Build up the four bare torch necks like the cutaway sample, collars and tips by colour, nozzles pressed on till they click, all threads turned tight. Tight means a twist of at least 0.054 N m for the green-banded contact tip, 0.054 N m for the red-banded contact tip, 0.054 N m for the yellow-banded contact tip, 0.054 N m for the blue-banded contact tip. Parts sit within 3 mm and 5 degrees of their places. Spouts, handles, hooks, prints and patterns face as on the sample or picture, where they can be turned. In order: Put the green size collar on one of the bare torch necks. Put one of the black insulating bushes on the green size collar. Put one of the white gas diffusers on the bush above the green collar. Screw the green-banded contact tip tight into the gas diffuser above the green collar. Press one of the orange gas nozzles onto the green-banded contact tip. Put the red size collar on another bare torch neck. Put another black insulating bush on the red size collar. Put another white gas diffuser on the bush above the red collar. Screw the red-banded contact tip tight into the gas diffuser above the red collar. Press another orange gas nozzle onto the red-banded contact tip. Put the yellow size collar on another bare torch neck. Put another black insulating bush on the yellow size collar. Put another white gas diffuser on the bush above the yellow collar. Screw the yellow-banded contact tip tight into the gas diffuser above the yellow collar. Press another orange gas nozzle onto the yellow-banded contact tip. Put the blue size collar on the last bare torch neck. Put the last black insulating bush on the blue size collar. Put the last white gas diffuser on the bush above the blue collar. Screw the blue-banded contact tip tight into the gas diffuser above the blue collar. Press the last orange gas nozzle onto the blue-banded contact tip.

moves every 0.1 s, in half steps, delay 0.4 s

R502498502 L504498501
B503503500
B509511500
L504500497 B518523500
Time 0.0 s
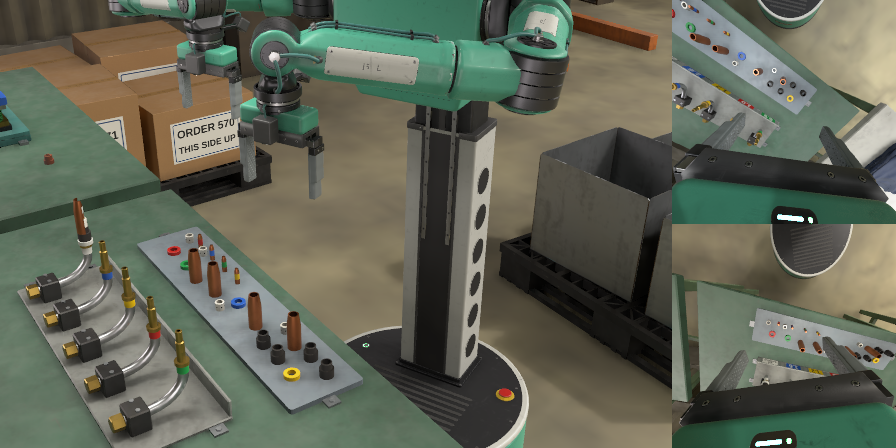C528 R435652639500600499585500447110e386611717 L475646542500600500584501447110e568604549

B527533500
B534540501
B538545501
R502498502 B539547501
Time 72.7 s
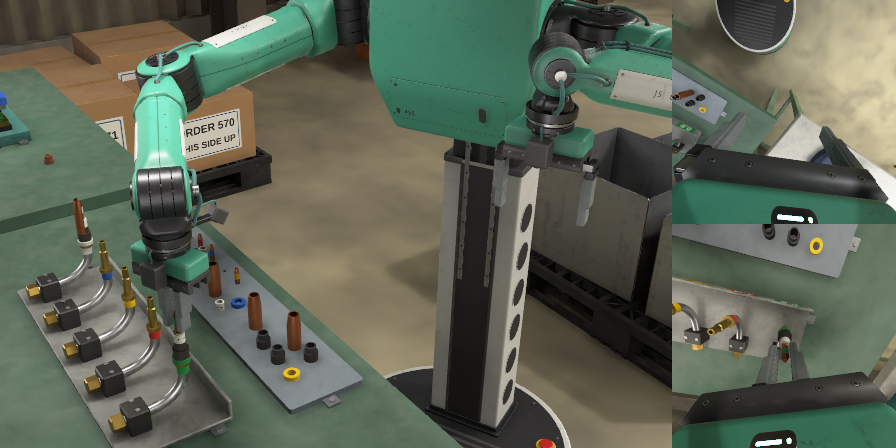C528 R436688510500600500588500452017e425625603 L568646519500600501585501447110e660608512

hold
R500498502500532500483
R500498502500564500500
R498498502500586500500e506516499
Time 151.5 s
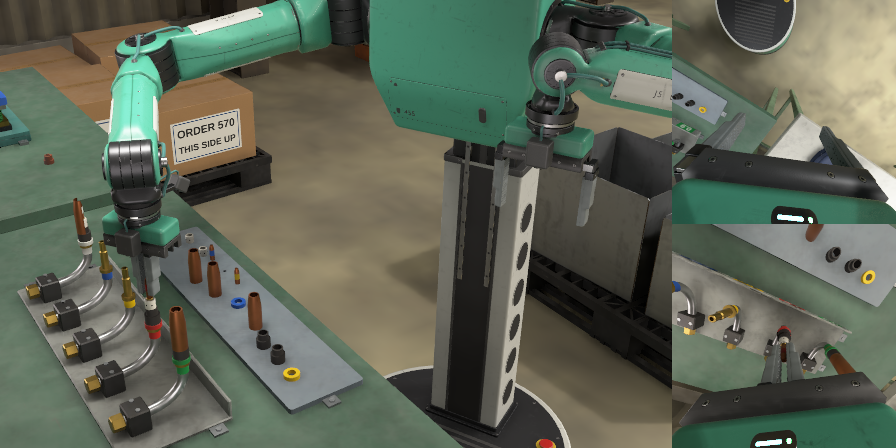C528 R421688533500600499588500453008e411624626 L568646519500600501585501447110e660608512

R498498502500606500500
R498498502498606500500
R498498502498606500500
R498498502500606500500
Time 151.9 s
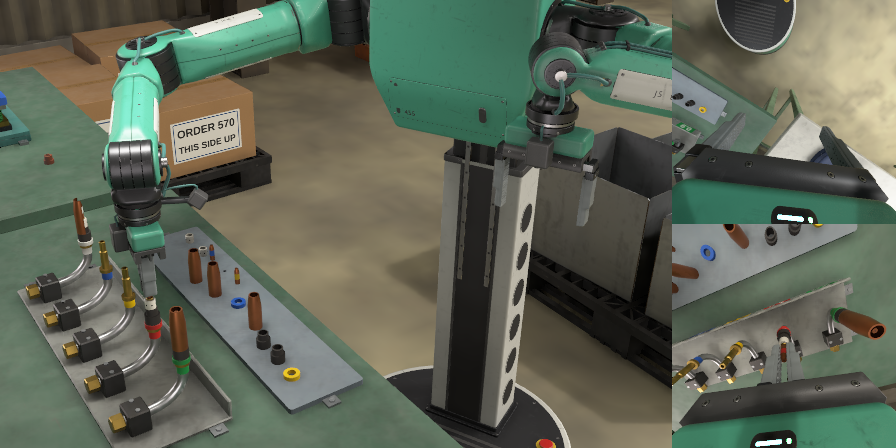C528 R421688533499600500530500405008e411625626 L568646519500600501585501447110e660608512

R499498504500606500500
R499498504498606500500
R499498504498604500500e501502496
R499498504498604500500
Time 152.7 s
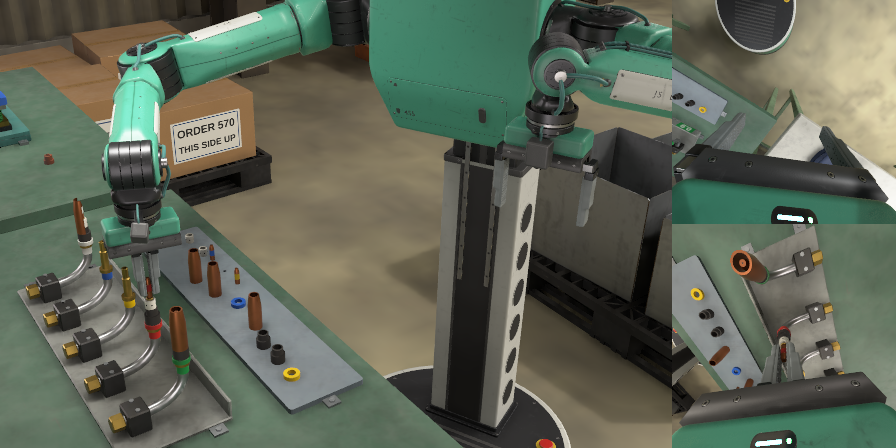C528 R421688533500600500405499469008e412628626 L568646519500600501585501447110e660608512

R499498504498606500500
R499498504500604500500
R499498504500604500500
R498498502500606502500
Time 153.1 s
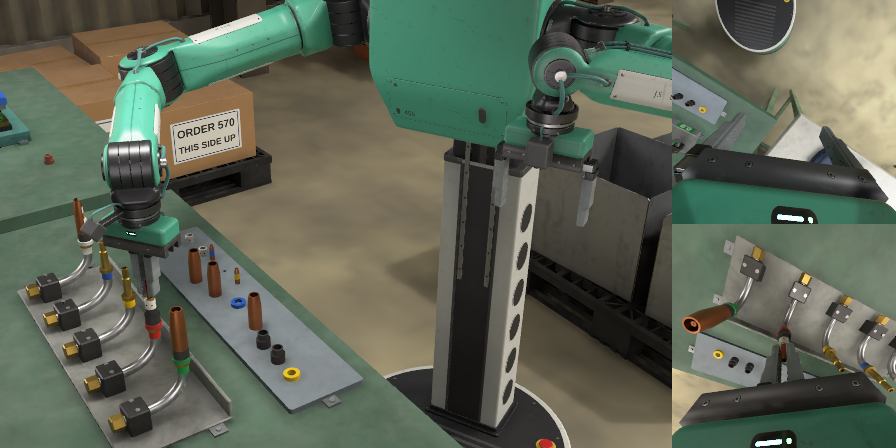C528 R421688533500600500411500546008e412630626 L568646519500600501585501447110e660608512

R498498502500606502500
R498498502498606500500
R498498502498606500500
R498498502500604500500
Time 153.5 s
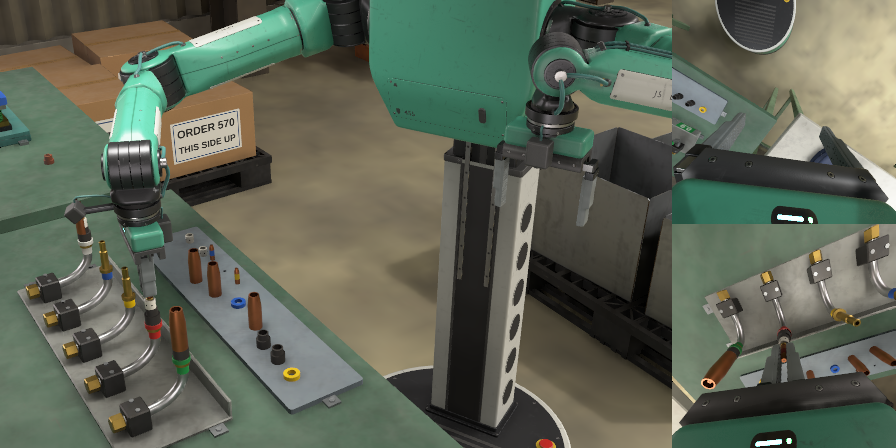C528 R421688533500600499469500595008e412632627 L568646519500600501585501447110e660608512

R498498502500602500500
R498498502498588500500
R498498502498568500500
R498498502500538502500
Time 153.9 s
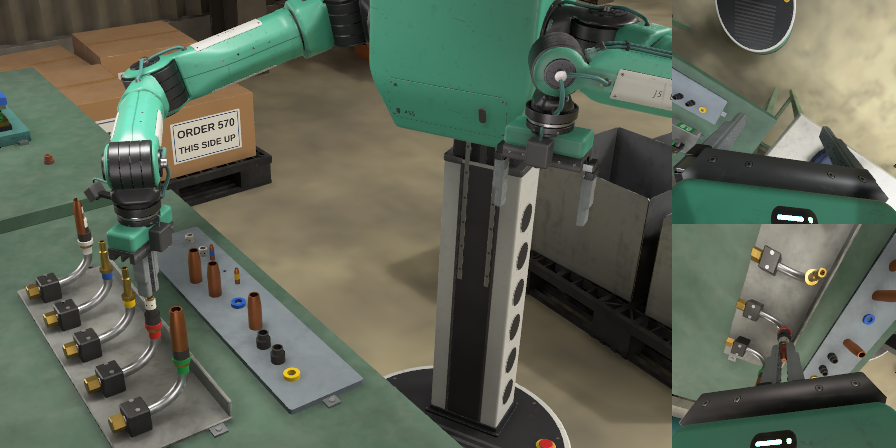C528 R421688533500600500546501589008e413635627 L568646519500600501585501447110e660608512

hold
R498498502498502500500
hold
hold
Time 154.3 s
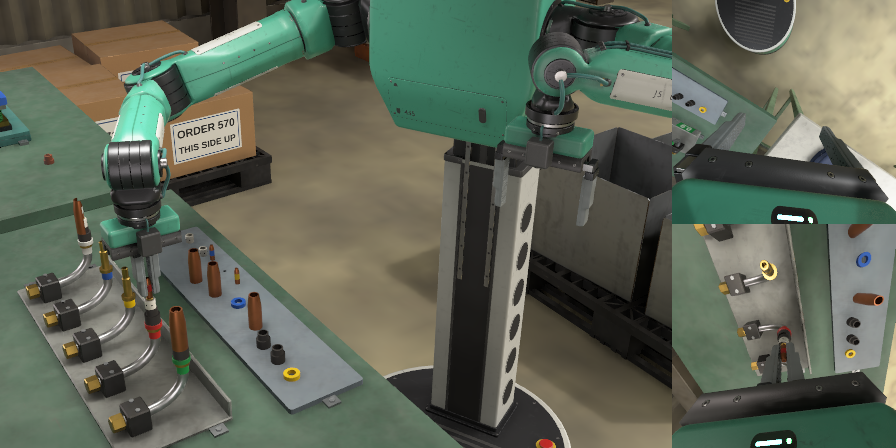C528 R421688533500600500587501549008e414637627 L568646519500600501585501447110e660608512

R498498502500468502510
R498498502500436502508
R500498502500412500500
R502498502500400500500
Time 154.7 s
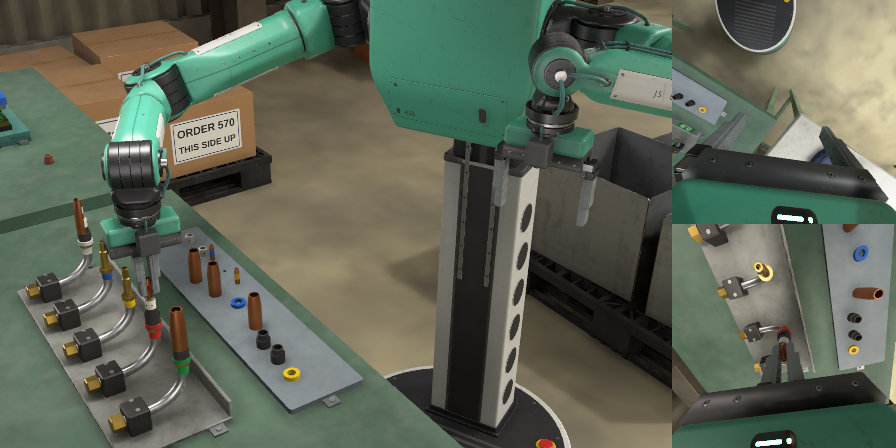C528 R421688533500600499589501546008e414637627 L568646519500600501585501447110e660608512

R502498502500396500500
R500498502500396500500
R500498502500396500500
R500498502500394500500
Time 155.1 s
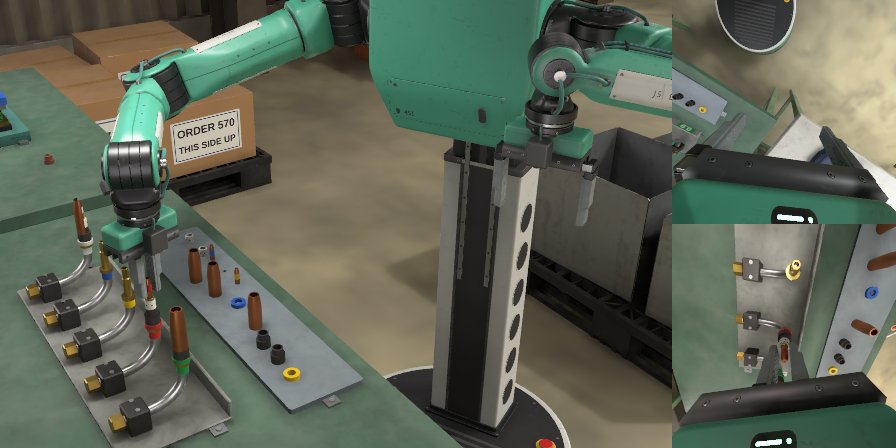C528 R421688533499600500556501583016e413636627 L568646519500600501585500447110e660608512

R501498504500394500500
R501498504500394500500
R500498502500394500500
R500498502500396500500e499484494
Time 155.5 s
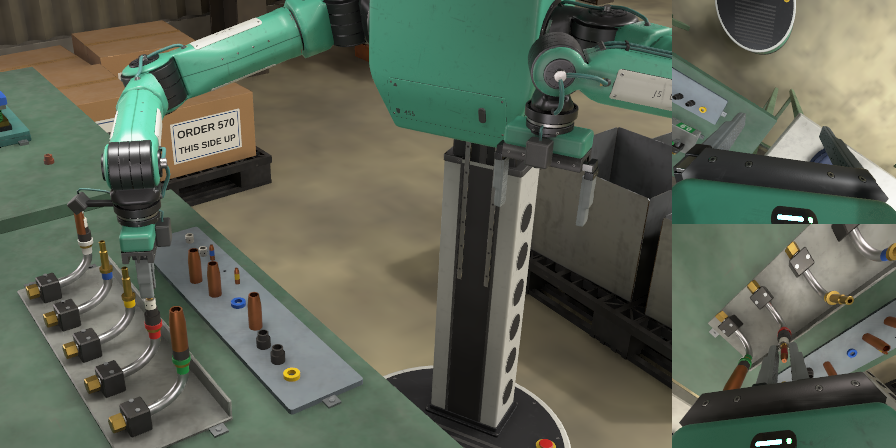C528 R421688533499600500481500598016e413633627 L568646519500600501585501447110e660608512

R500498502500396500500
R500498502500394500500
R500498502500394500500
R500498502500394500500
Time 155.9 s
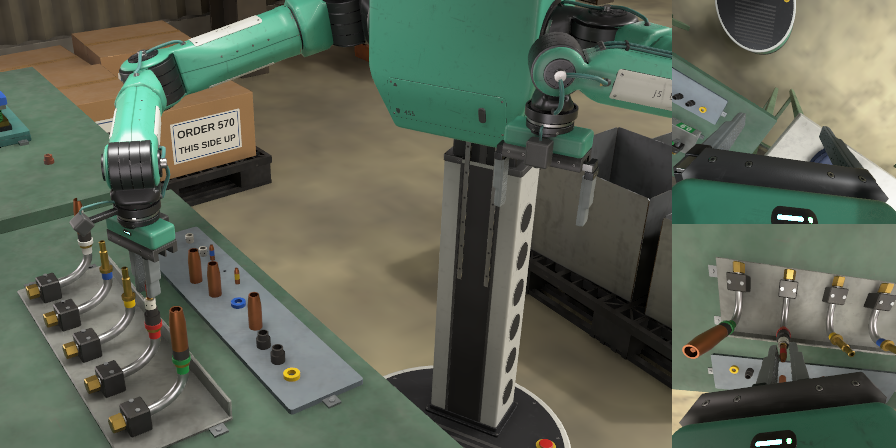C528 R421688533499600500417500556016e412631627 L568646519500600501585501447110e660608512

R503498504500394500500
R503498504500394500500
R500498502500396500500
R500498502500396500500
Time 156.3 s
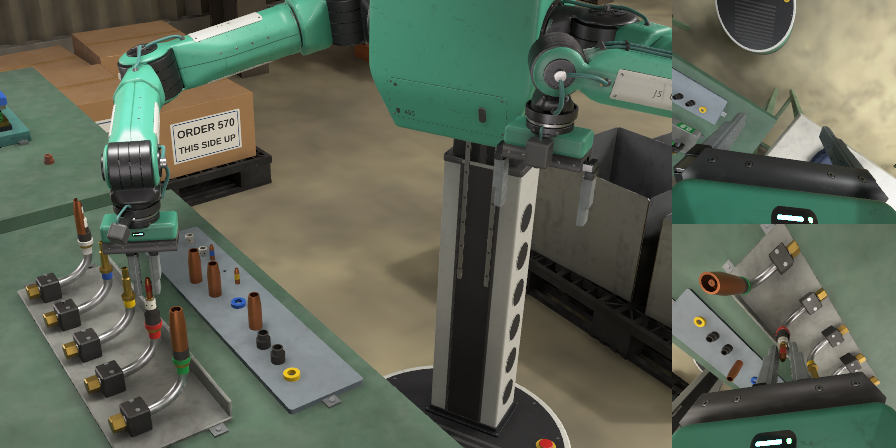C528 R421688533499600500402499481016e412628626 L568646519500600501585501447110e660608512

R500498502500394500500
R500498502500394500500
R500498502500394500500
R500498502500394500500
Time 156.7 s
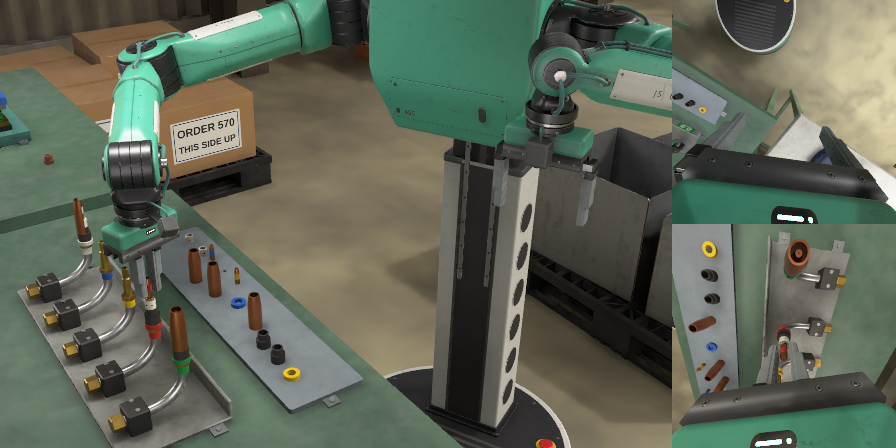C528 R421688533499600500444499417016e411627626 L568646519500600501585501447110e660608512

R500498502500396500500
R501498504500396502500
R501498504500394502500
R500498502500398500500
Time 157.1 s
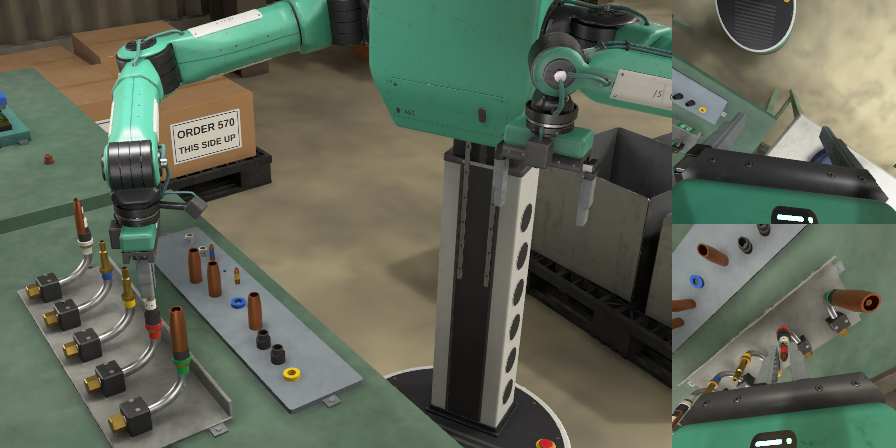C528 R421688533499600499520499402016e411626626 L568646519500600501585501447110e660608512

R500498502500412500500
R500498502500432500500
R500498502500462500500
hold
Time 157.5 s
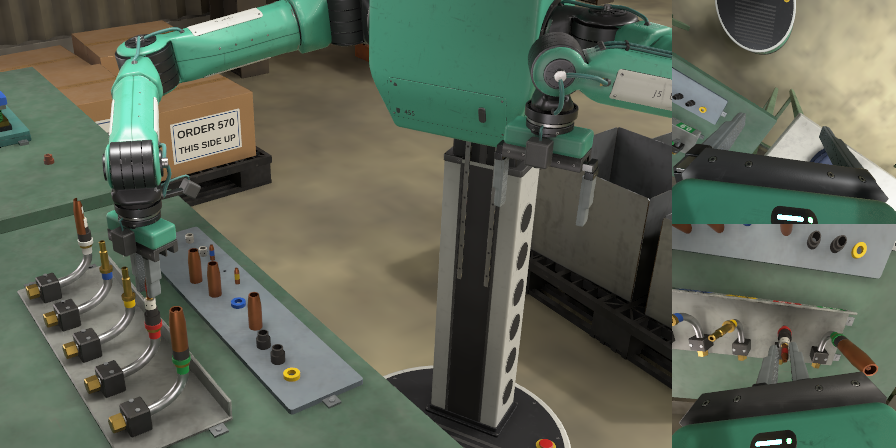C528 R421688533499600499583500444016e411624626 L568646519500600501585501447110e660608512

hold
R500498502500530500483
R500498502500562500500
R499500504500586500500
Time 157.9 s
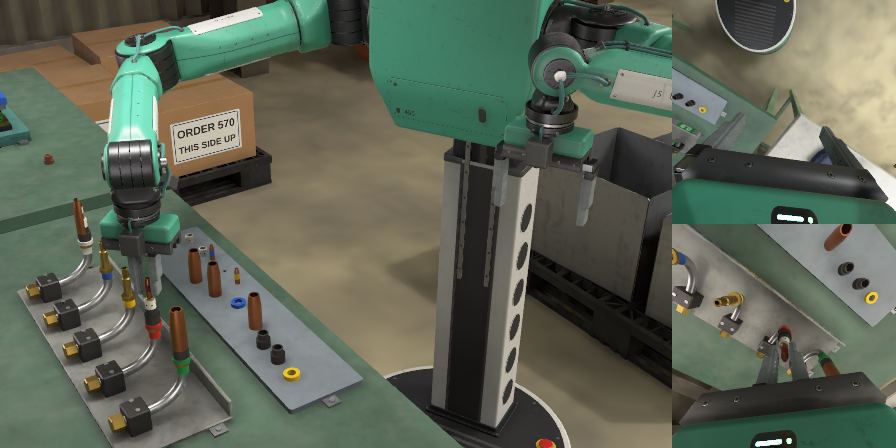C528 R421688533499600499598500482016e411624626 L568646519500600501585501447110e660608512

R498500502500600500500e503502493
R498500502500606500500
R498500502500604500500
R498500502500604500500
